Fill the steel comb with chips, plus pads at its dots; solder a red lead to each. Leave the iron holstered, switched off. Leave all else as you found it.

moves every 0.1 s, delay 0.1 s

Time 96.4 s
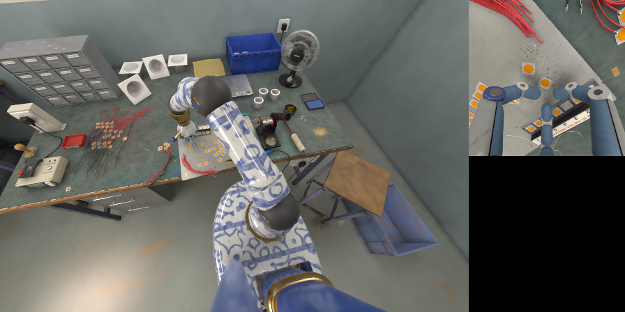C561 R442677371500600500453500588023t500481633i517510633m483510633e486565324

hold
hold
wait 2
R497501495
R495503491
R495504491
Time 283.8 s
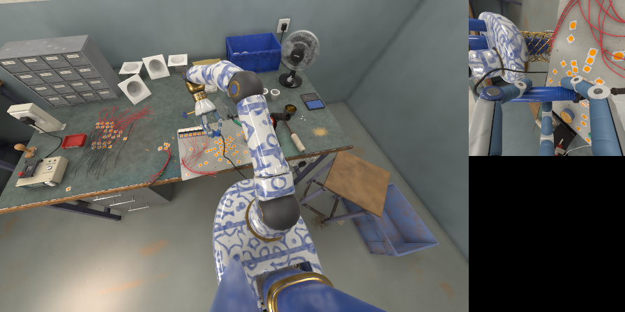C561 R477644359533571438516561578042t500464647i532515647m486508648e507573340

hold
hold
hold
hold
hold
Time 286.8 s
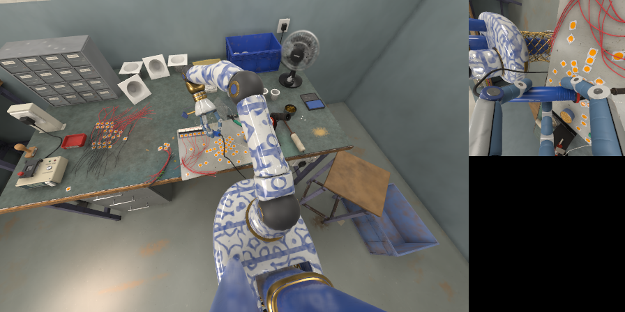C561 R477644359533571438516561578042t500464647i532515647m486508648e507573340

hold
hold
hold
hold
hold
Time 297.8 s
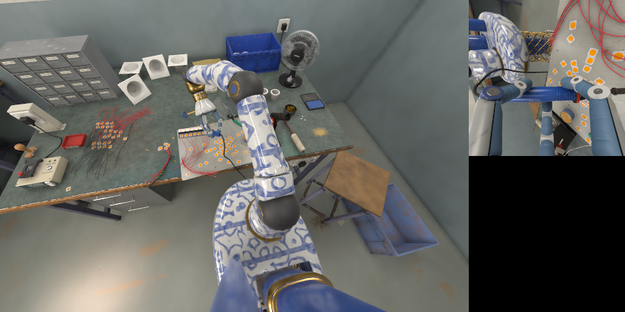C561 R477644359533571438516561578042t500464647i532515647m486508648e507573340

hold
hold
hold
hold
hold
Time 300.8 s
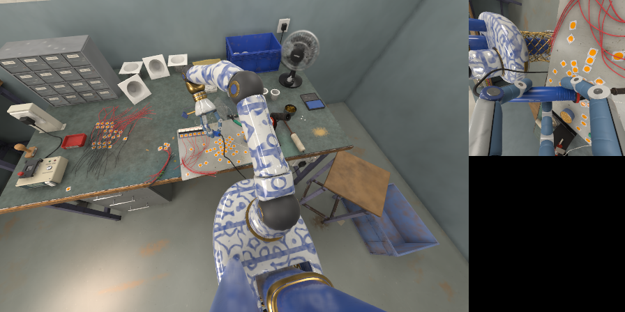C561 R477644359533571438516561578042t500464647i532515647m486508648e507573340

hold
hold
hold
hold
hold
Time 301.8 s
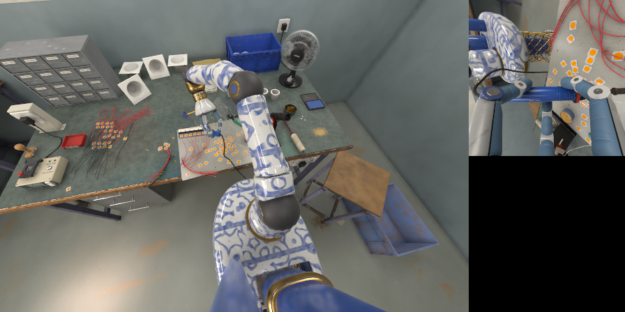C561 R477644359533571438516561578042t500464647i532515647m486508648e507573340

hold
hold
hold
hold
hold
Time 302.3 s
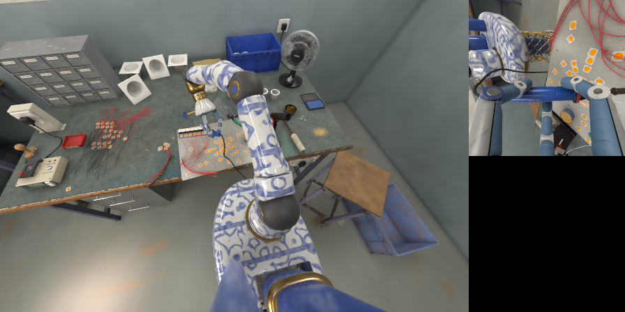C561 R477644359533571438516561578042t500464647i532515647m486508648e507573340

hold
hold
hold
hold
hold
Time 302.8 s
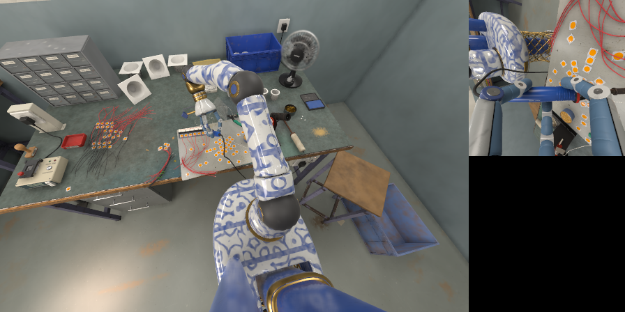C561 R477644359533571438516561578042t500464647i532515647m486508648e507573340

hold
hold
hold
hold
hold
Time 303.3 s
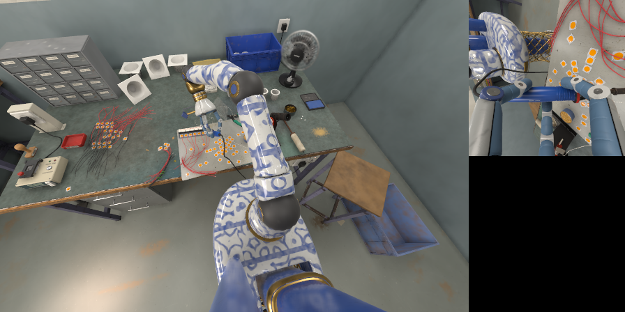C561 R477644359533571438516561578042t500464647i532515647m486508648e507573340

hold
hold
hold
hold
hold
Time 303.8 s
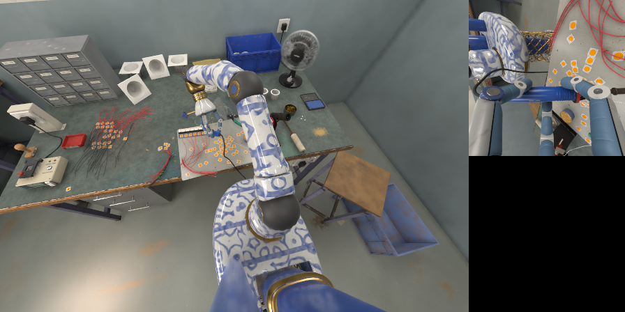C561 R477644359533571438516561578042t500464647i532515647m486508648e507573340

hold
hold
hold
hold
hold
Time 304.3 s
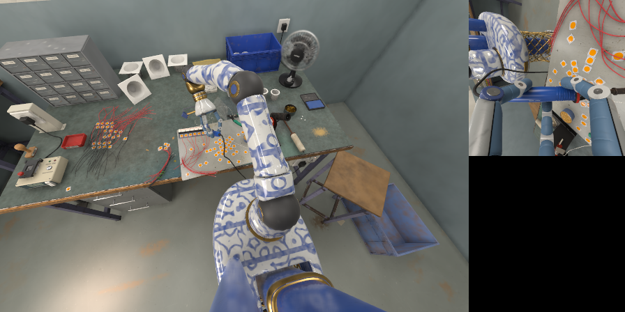C561 R477644359533571438516561578042t500464647i532515647m486508648e507573340

hold
hold
hold
hold
hold
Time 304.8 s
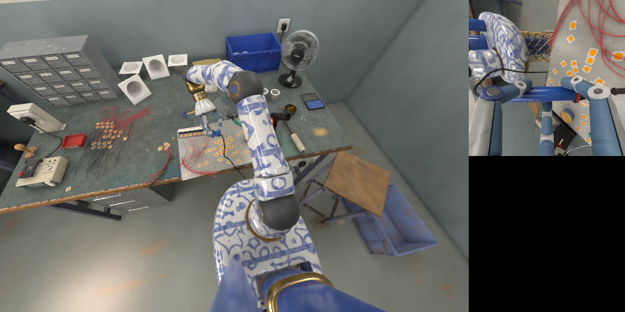C561 R477644359533571438516561578042t500464647i532515647m486508648e507573340

hold
hold
hold
hold
hold
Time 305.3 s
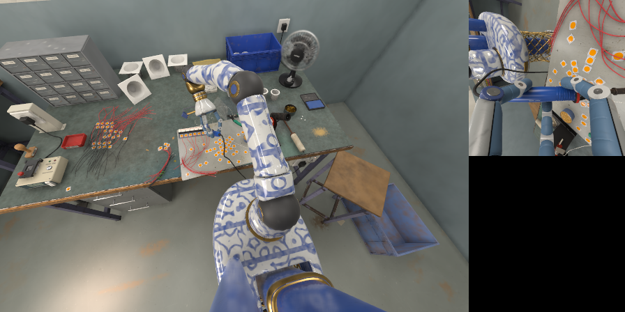C561 R477644359533571438516561578042t500464647i532515647m486508648e507573340

hold
hold
hold
hold
hold
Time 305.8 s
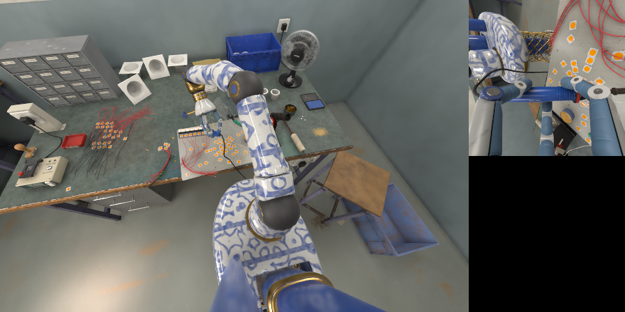C561 R477644359533571438516561578042t500464647i532515647m486508648e507573340

hold
hold
hold
hold
hold
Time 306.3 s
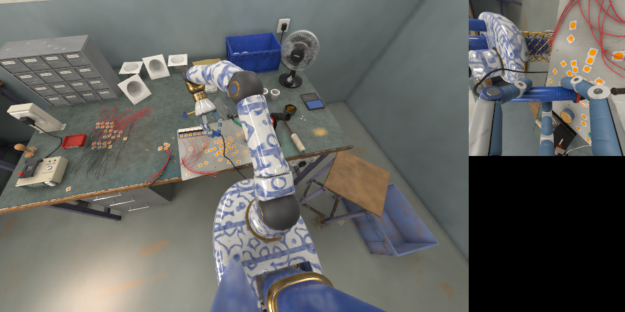C561 R477644359533571438516561578042t500464647i532515647m486508648e507573340

hold
hold
hold
hold
hold
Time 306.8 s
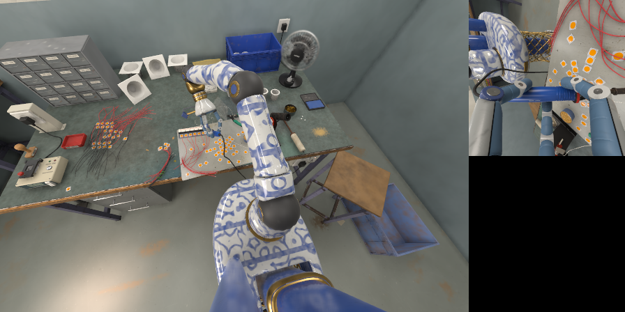C561 R477644359533571438516561578042t500464647i532515647m486508648e507573340

hold
hold
hold
hold
hold
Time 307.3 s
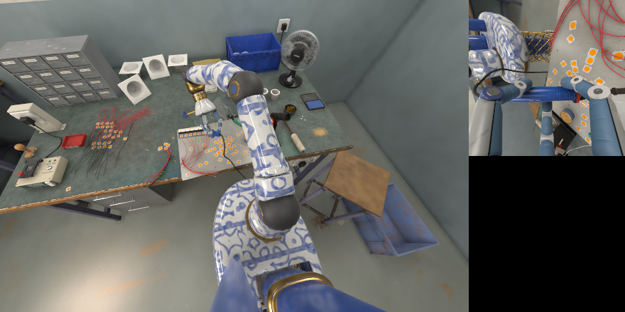C561 R477644359533571438516561578042t500464647i532515647m486508648e507573340

hold
hold
hold
hold
hold
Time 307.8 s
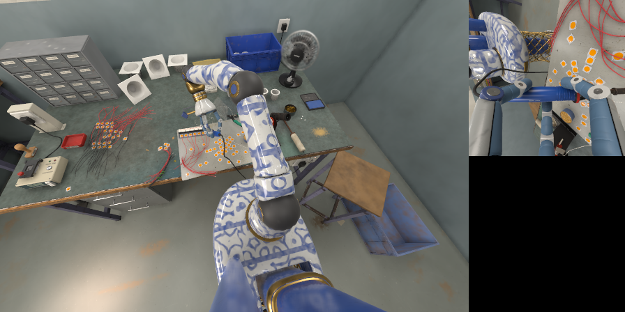C561 R477644359533571438516561578042t500464647i532515647m486508648e507573340

hold
hold
hold
hold
hold
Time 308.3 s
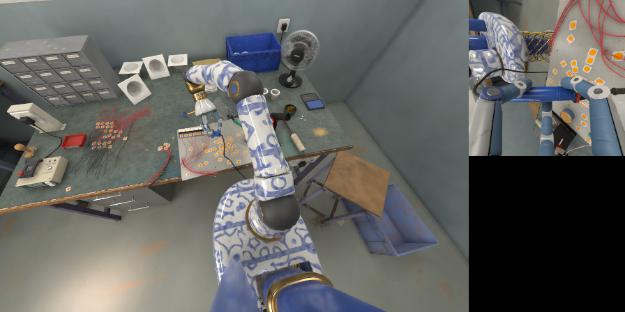C561 R477644359533571438516561578042t500464647i532515647m486508648e507573340

hold
hold
hold
hold
hold
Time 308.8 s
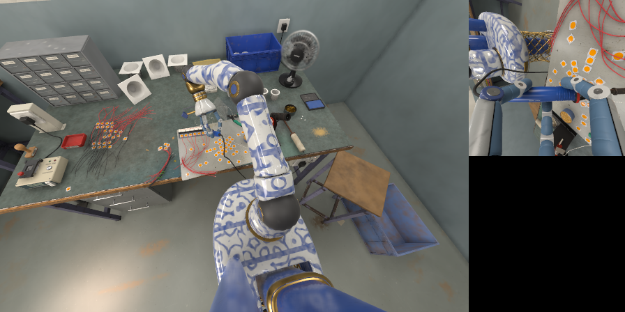C561 R477644359533571438516561578042t500464647i532515647m486508648e507573340

hold
hold
hold
hold
hold
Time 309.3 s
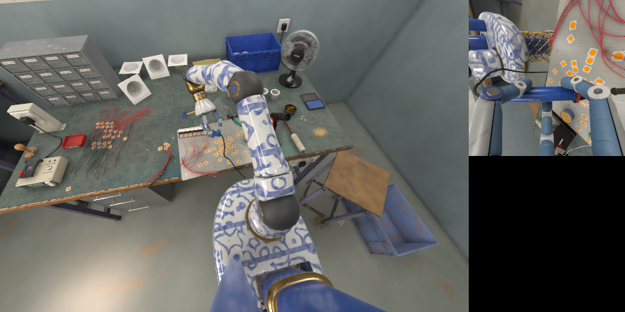C561 R477644359533571438516561578042t500464647i532515647m486508648e507573340

hold
hold
hold
hold
hold
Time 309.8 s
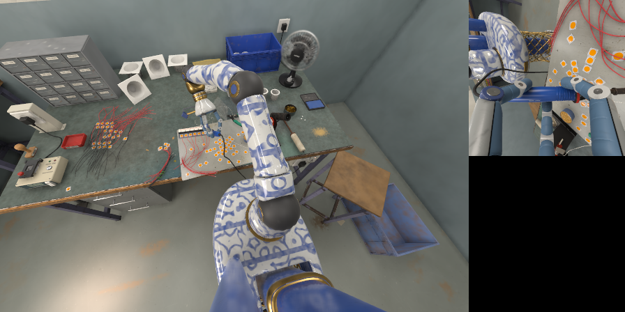C561 R477644359533571438516561578042t500464647i532515647m486508648e507573340

hold
hold
hold
hold
hold
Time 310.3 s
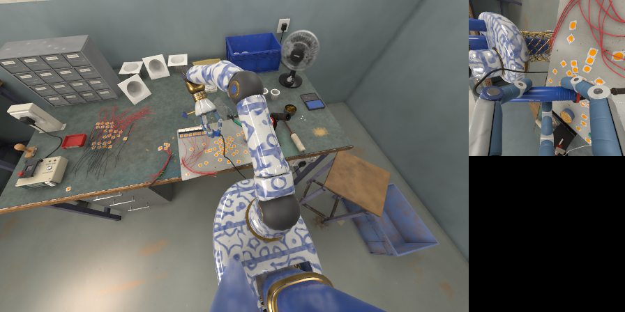C561 R477644359533571438516561578042t500464647i532515647m486508648e507573340

hold
hold
hold
hold
hold
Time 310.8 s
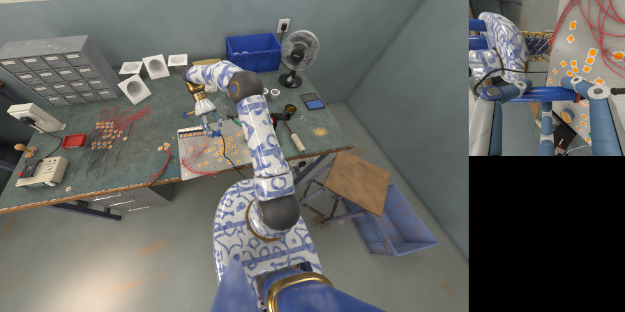C561 R477644359533571438516561578042t500464647i532515647m486508648e507573340

hold
hold
hold
hold
hold
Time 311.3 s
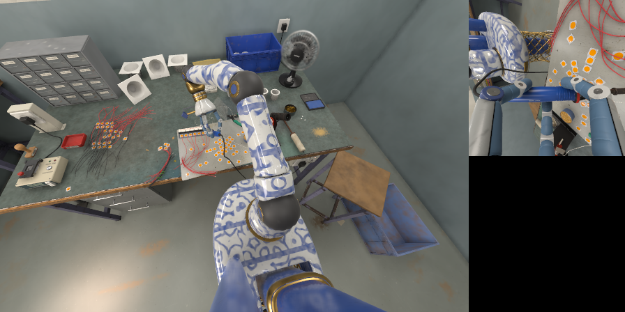C561 R477644359533571438516561578042t500464647i532515647m486508648e507573340

hold
hold
hold
hold
hold
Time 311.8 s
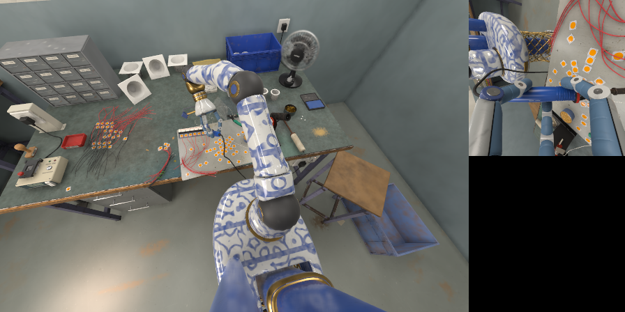C561 R477644359533571438516561578042t500464647i532515647m486508648e507573340

hold
hold
hold
hold
hold
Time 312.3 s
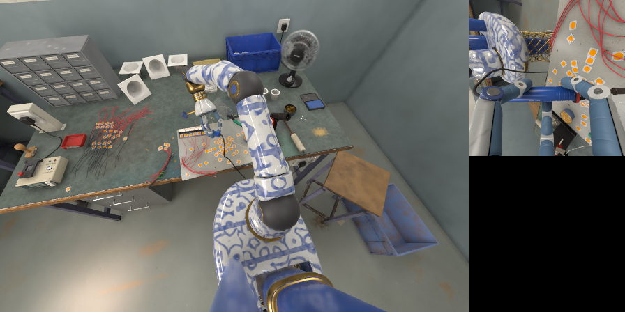C561 R477644359533571438516561578042t500464647i532515647m486508648e507573340

hold
hold
hold
hold
hold
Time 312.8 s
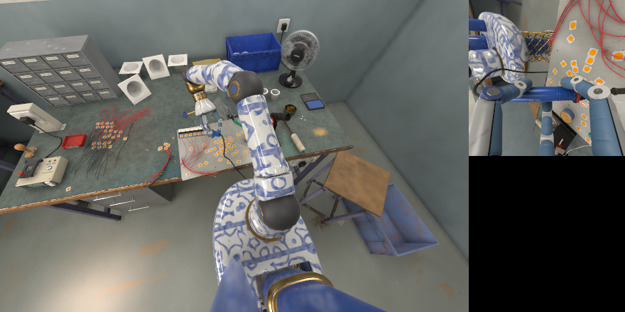C561 R477644359533571438516561578042t500464647i532515647m486508648e507573340

hold
hold
hold
hold
hold
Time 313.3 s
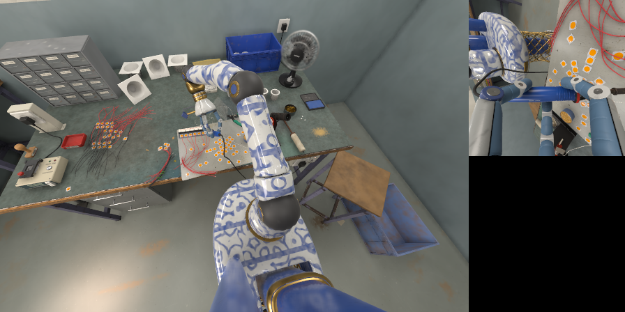C561 R477644359533571438516561578042t500464647i532515647m486508648e507573340

hold
hold
hold
hold
hold
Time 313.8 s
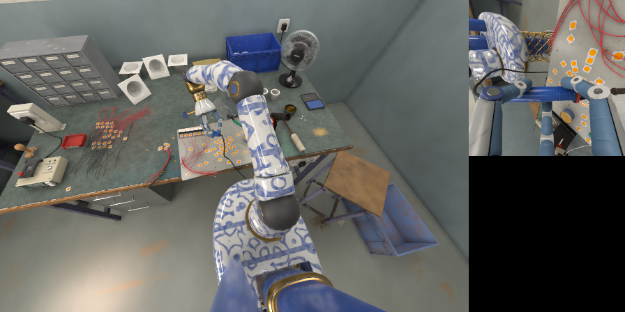C561 R477644359533571438516561578042t500464647i532515647m486508648e507573340

hold
hold
hold
hold
hold
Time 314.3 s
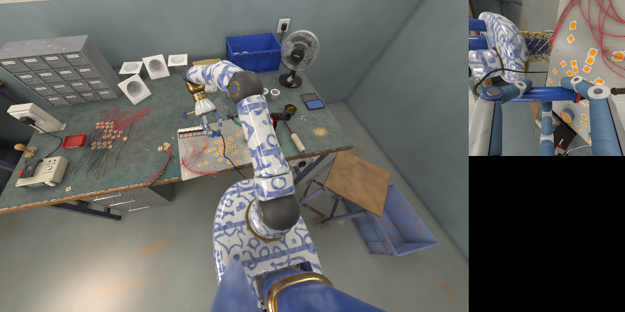C561 R477644359533571438516561578042t500464647i532515647m486508648e507573340

hold
hold
hold
hold
hold
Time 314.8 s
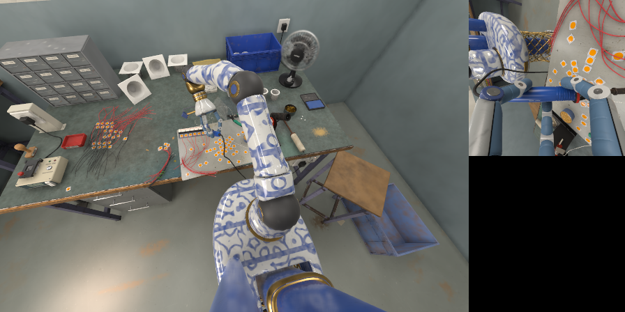C561 R477644359533571438516561578042t500464647i532515647m486508648e507573340

hold
hold
hold
hold
hold
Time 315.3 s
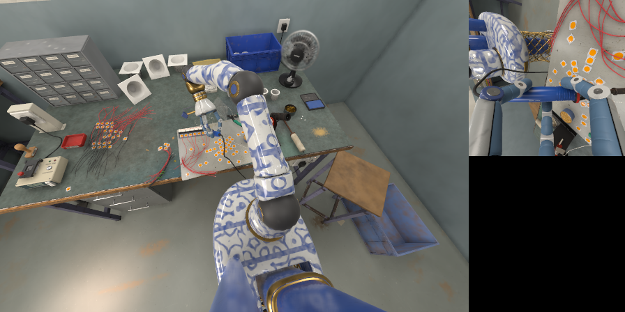C561 R477644359533571438516561578042t500464647i532515647m486508648e507573340

hold
hold
hold
hold
hold
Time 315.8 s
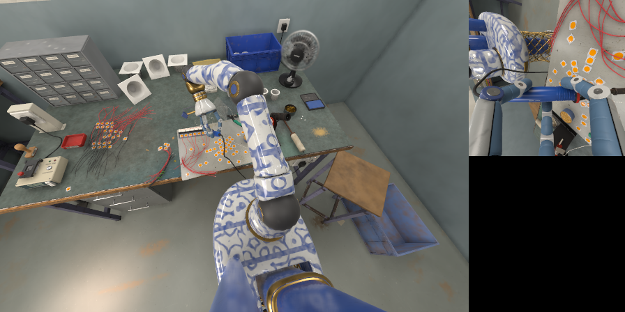C561 R477644359533571438516561578042t500464647i532515647m486508648e507573340

hold
hold
hold
hold
hold
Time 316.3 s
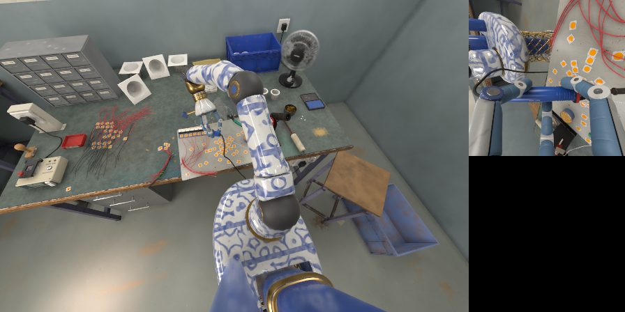C561 R477644359533571438516561578042t500464647i532515647m486508648e507573340

hold
hold
hold
hold
hold
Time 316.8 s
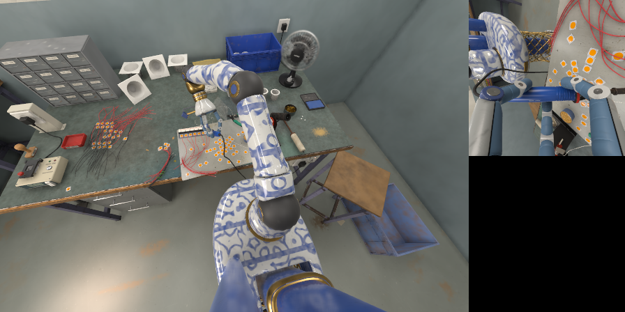C561 R477644359533571438516561578042t500464647i532515647m486508648e507573340

hold
hold
hold
hold
hold
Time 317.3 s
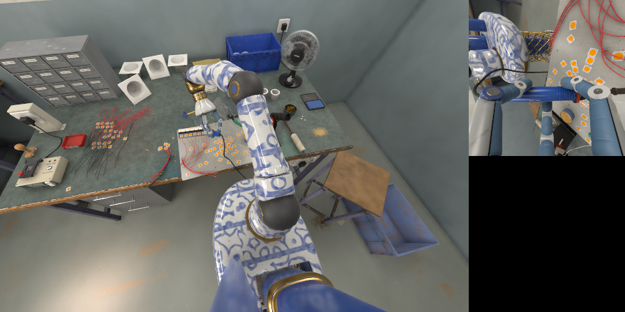C561 R477644359533571438516561578042t500464647i532515647m486508648e507573340

hold
hold
hold
hold
hold
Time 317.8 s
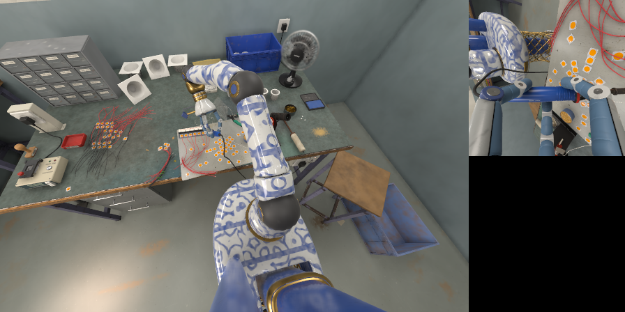C561 R477644359533571438516561578042t500464647i532515647m486508648e507573340

hold
hold
hold
hold
hold
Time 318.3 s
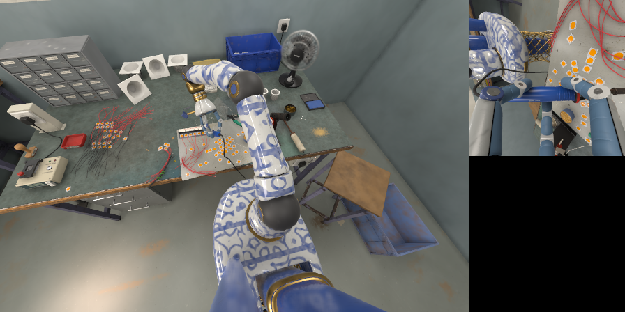C561 R477644359533571438516561578042t500464647i532515647m486508648e507573340

hold
hold
hold
hold
hold
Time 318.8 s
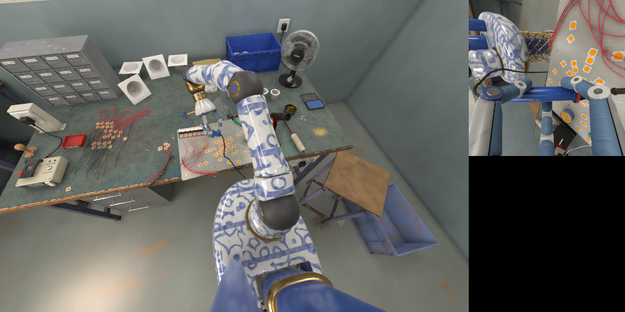C561 R477644359533571438516561578042t500464647i532515647m486508648e507573340

hold
hold
hold
hold
hold
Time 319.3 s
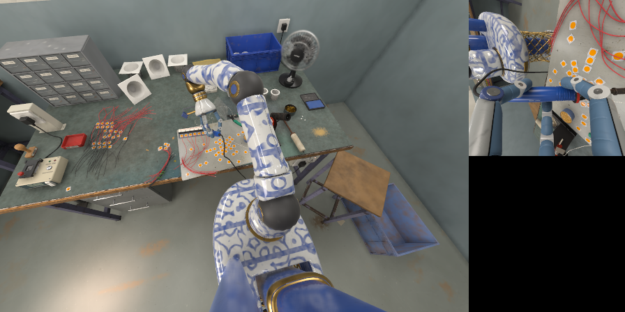C561 R477644359533571438516561578042t500464647i532515647m486508648e507573340

hold
hold
hold
hold
hold
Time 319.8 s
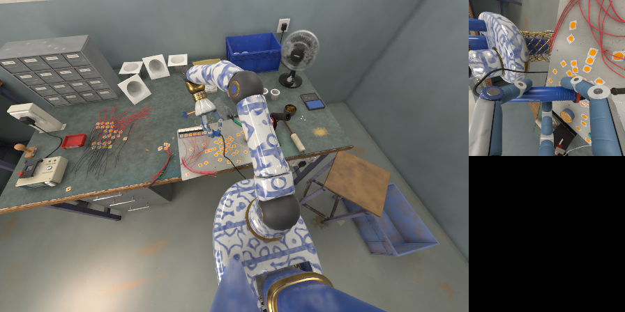C561 R477644359533571438516561578042t500464647i532515647m486508648e507573340

hold
hold
hold
hold
hold
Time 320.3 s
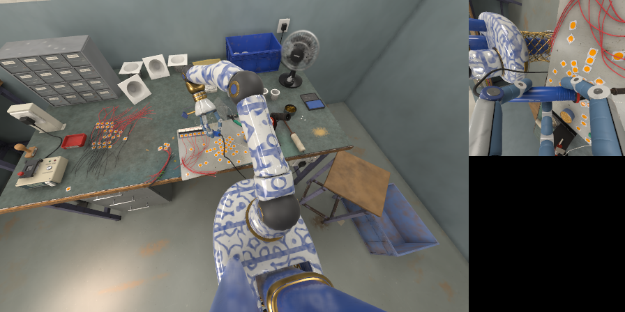C561 R477644359533571438516561578042t500464647i532515647m486508648e507573340

hold
hold
hold
hold
hold
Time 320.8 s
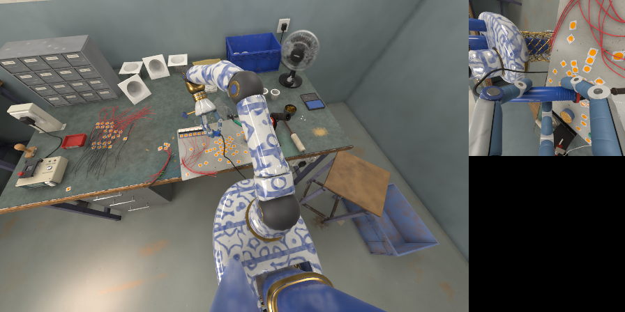C561 R477644359533571438516561578042t500464647i532515647m486508648e507573340

hold
hold
hold
hold
hold
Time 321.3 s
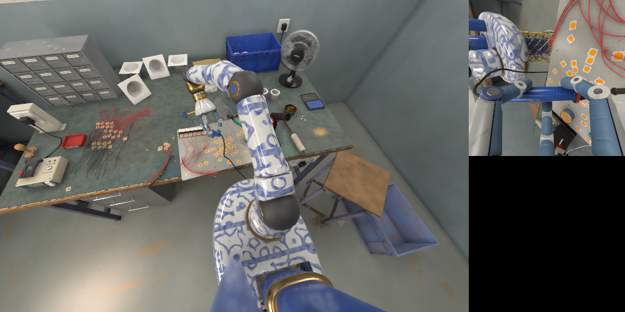C561 R477644359533571438516561578042t500464647i532515647m486508648e507573340

hold
hold
hold
hold
hold
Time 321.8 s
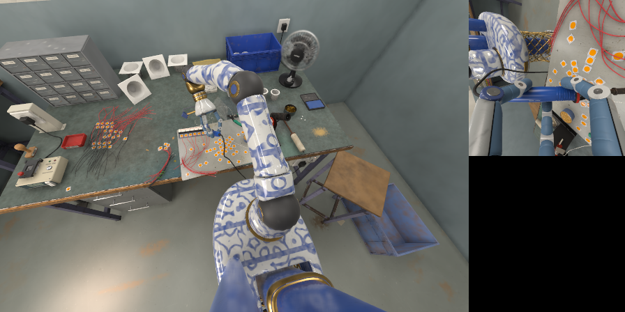C561 R477644359533571438516561578042t500464647i532515647m486508648e507573340

hold
hold
hold
hold
hold
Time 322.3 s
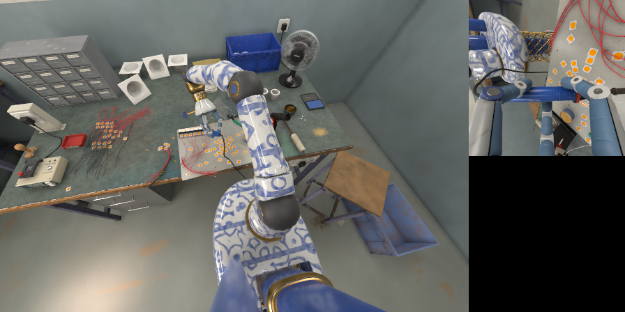C561 R477644359533571438516561578042t500464647i532515647m486508648e507573340

hold
hold
hold
hold
hold
